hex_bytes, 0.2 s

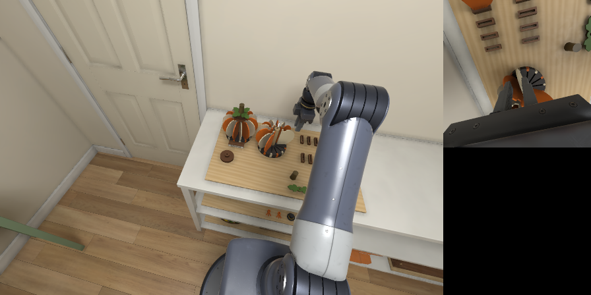R 341 605 591, -1 100 1, -13 1 -99, 20. Base. Camera 1588, 0 79 61, 100 0 0

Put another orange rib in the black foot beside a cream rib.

9607D57FF80880BB28D06800800800
